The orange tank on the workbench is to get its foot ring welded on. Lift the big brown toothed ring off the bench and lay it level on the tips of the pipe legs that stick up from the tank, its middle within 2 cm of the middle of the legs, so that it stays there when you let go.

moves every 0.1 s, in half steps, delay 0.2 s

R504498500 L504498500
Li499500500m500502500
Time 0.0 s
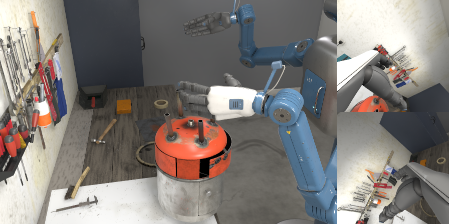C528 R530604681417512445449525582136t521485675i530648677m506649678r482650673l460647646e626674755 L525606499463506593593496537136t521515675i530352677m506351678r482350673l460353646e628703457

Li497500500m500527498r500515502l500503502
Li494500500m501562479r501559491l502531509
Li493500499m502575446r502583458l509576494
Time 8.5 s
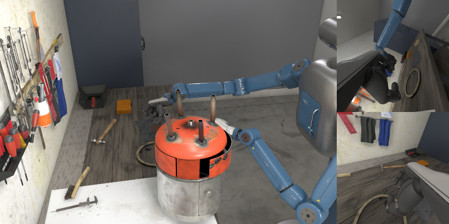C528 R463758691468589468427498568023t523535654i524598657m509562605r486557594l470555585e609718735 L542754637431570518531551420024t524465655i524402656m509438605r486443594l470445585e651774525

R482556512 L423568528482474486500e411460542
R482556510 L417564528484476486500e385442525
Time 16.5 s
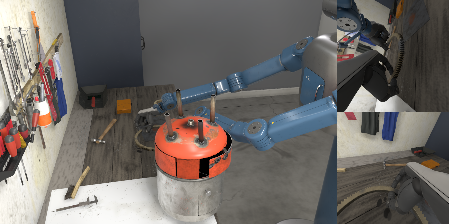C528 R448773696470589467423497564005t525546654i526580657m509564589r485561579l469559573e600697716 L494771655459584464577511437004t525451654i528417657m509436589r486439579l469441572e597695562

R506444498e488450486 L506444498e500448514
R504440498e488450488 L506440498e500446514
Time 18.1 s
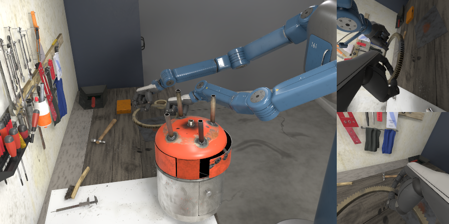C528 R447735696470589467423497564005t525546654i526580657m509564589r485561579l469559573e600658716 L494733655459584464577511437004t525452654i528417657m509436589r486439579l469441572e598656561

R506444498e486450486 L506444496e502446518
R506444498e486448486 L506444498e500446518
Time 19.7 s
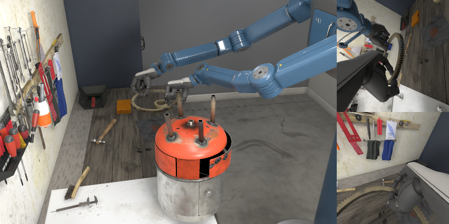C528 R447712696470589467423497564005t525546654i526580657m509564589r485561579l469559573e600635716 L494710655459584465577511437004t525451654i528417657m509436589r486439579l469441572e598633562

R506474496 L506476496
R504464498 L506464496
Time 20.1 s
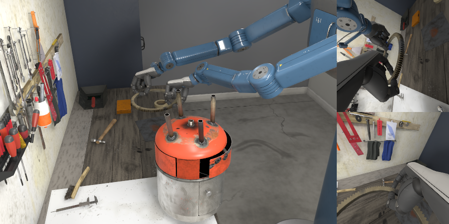C528 R447709696470589467423497564005t525546654i526580657m509564589r485561579l469559573e601635717 L494708654458584465577511437004t525451654i528417657m509436589r486439579l469441572e597633560

R504428492 L506430492e474466495
R504414486500498500500 L506418488500500500500e462448487
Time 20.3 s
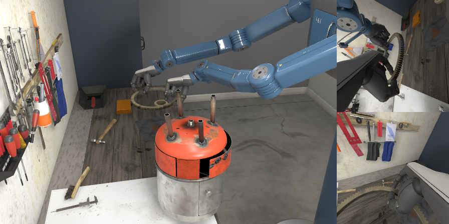C528 R447706696470589467423497564005t525546654i526580657m509564589r485561579l469559573e601634719 L494703654458584465577511437004t525451654i528417657m509436589r486439579l469441572e596632559

R501404480500496500500 L504406484500498500500e462444485
R499396468500494500500 L505398476500496498500e470454483
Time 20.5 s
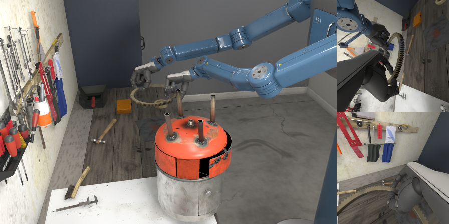C528 R447699695470589467423497564005t525546654i526580657m509564589r485561579l469559573e601632721 L494697654458584465577512437004t525451654i528417657m509436589r486439579l469441572e593628555

R499394458500492498500 L507394468500494498500e469450477
R499394448500492498500 L509396460500494500500e463436467
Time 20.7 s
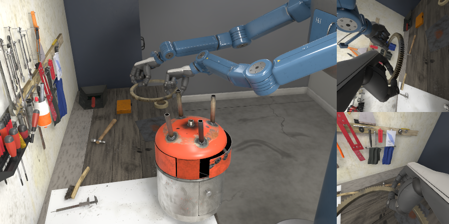C528 R447690693470589467422497563005t525546654i526580657m509564589r485561579l469559573e600629722 L494688652458584464577512438004t525451654i528417657m509436589r486439579l469441572e589623552

R500394440500492500500 L513400454500494500500e465438465
R506400432500490500500 L517404446500492498500e473450461
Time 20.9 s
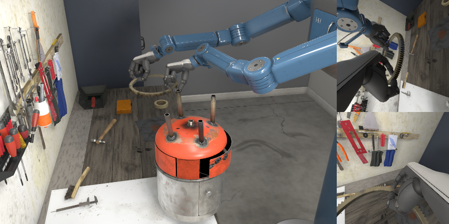C528 R447680689471590466421497561005t525546654i526580657m509564589r485561579l469559573e599626723 L495678649459584463579512439004t525451654i528417657m509436589r486439579l469441572e586618547

R510404426498490500500 L523408441500492498500e471438459
R516410422498490500500 L526412437500492498500e473436455
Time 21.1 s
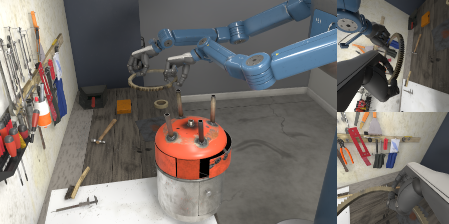C528 R446671683471590466420497559005t525546654i526580657m509564589r485561579l469559573e597624723 L496669644460584463580512441004t525451654i528417657m509436589r486439579l469441572e583613541

R518412418500490500500 L530414435498492498500e481448454
R524420413500488500500 L536422433498490498500e489466454
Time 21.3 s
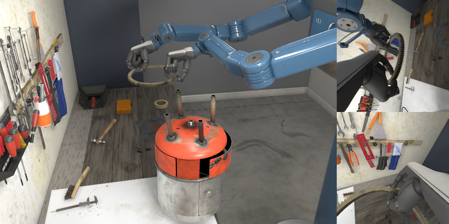C528 R447662675472589465418497557005t525546654i526580657m509564589r485561579l469559573e595622722 L497660639461584462582512444004t525451654i528417657m509436589r486439579l469441572e580606535

R526424409500488500500 L538426431500490498500e491470454
R530432407500488498500e469484471 L542434427500490498500e495476450
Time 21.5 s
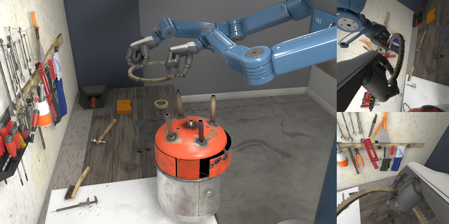C528 R449655667473589464416497554005t525546654i526580657m509564589r485561579l469559573e593621721 L500653632462584461583512446004t525451654i528417657m509436589r486439579l469441572e579603529

R532434403500488498500e467484467 L544438423498490498500e499480450
R535442399500488500500e469488465 L548446419498488498500e503486448
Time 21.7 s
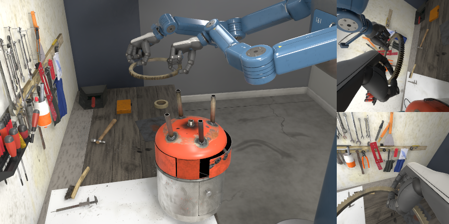C528 R451648658475589463414497551005t525546654i526580657m509564589r485561579l469559573e591619719 L504646625464584460585512449004t525451654i528417657m509436589r486439579l469441572e578600522

R537448397500488500500e471494461 L550452419500488498500e505490444
R541456395502488500500e469496457 L552462417502490498500e508494440
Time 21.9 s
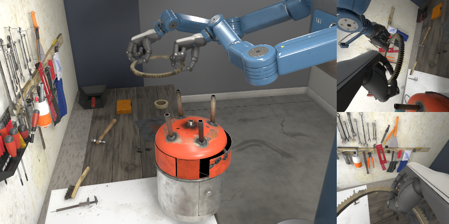C528 R455643649476590462412497548005t525546654i526580657m509564589r485561579l469559573e589618717 L508640617465584458587512452004t525451654i528417657m509436589r486439579l469441572e578599516

R541464393502488498500e469498451 L554468417502490498500e512496438
R543472391504488498500e471498449 L554476413502490498500e516500436
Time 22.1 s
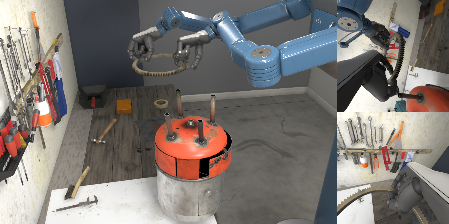C528 R458638639477590462411497545005t525546655i526580657m509564589r485561579l469559573e587618713 L513636609467584458589513456003t525451654i528417657m509436589r486439579l469441572e579599509

R543478391504488500500e471502445 L554482413502490498500e518504436
R545488391504488500500e473506445 L554494413502490498500t503482491e524508431
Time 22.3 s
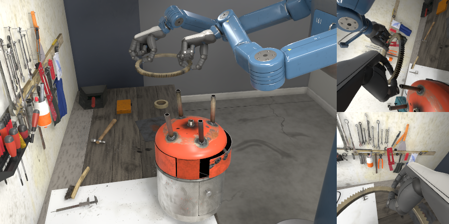C528 R462636628479590462409497542005t525545655i526580657m509564589r485561579l469559573e584618709 L518634601468585458590513459004t525451654i528417657m509436589r486439579l469441572e581599501

R545494391502488498500e474506441 L554498413502490498500e526510431
R545500391502490498500e476508437 L554504413502490498500e532512429
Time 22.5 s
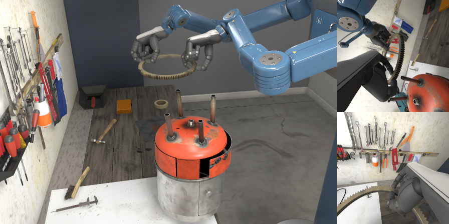C528 R466635617480591463408496538005t525545655i526580657m509564589r485561579l469559573e582619705 L523633592470585458592513462003t525451654i528417657m509436589r486439579l469441572e584600493

R545506393504490500500e478510435 L552510413502492498500e536514427
R545516395504490500500e480514434 L552518413502492498500e544516425
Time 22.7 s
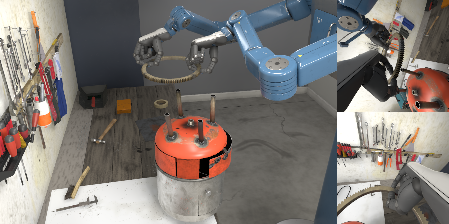C528 R471635607482591463406496535005t525545655i526580657m509564589r485561579l469559573e580620699 L528634583472586458593514465003t526451654i528417657m509436589r486439579l469441572e587601486

R543520397502492500500e484514432 L552522415502492498500e546516425
R542524405502494498500e486514434 L548524421502494498500e548514429
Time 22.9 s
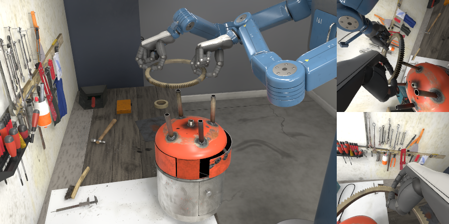C528 R475637596483592464405495532005t525545655i526580657m509564589r485561579l469559573e578622694 L533636574473587458594514468003t526451654i528417657m509436589r486439579l469441572e591603478

R538524415502494500500e488514438 L542526427500496498500e548514435
R530522431e493514448 L534524439500496500500e545512443
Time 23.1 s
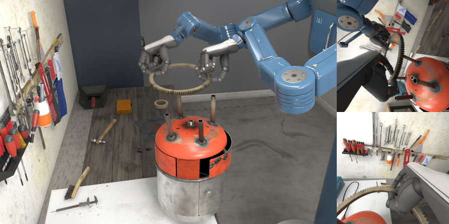C528 R478639589484592464405495531005t525545655i526580657m509564589r485561579l469559573e578623691 L536638568474587458595514470003t526451654i528417657m509436589r486439579l469441572e594604474

R525520445500496500500e495512456 L529520451e539508453
R519514462e495508464 L521514465e531504463
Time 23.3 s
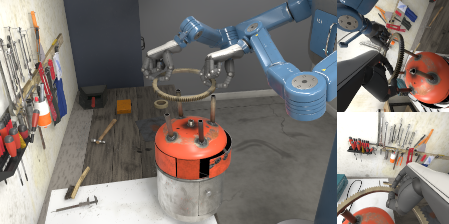C528 R482643578485592465404495529005t525545655i526580657m509564589r485561579l469559573e577625683 L541642558475587458595513472003t526451654i528417657m509436589r486439579l469441572e601606464

R515512474e497506472 L517510476e523502471
R512504484500500500500e497502478 L512506486e516500482
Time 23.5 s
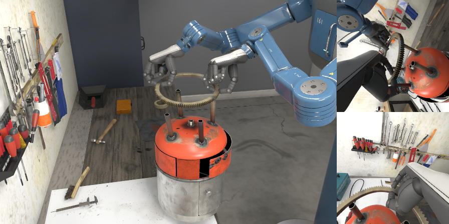C528 R484645572485592465404495528005t525545655i526579657m509564589r485561579l469559573e577626680 L544645553475587458595514473003t526451654i528417657m509436589r486439579l469441572e605607460

R508502492e498502484 L510502492e512500488
R506496496e498500488 Le506500494
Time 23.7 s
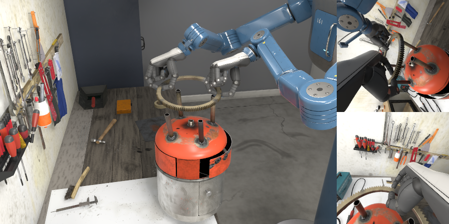C528 R486647570485593465404495528005t525545655i526580657m509564589r485561579l469559573e577627679 L545646550476587458595514473003t526451654i528417657m509436589r486439579l469441572e607607457

Re498498492 L506494502
hold
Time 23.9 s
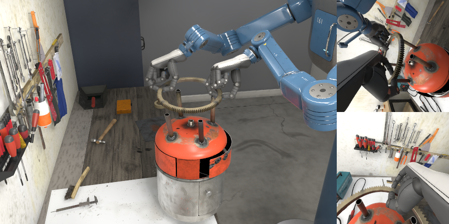C528 R486647569485593465404495528005t525545655i526579657m509564589r485561579l469559573e577627678 L545647549476587458595513473003t526451654i528417657m509436589r486439579l469441572e608607457

R504494504
hold
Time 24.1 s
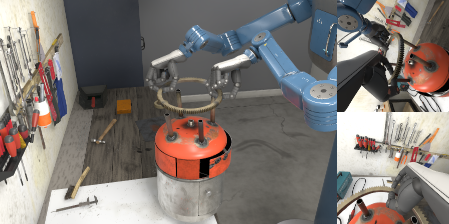C528 R486647569485593465404495528005t525545655i526580657m509564589r485561579l469559573e577627678 L545647549476587457595513473003t526451654i528417657m509436589r486439579l469441572e608607457

R504504502 L504504504
R502516502 L504516504
R502526502 L504526502
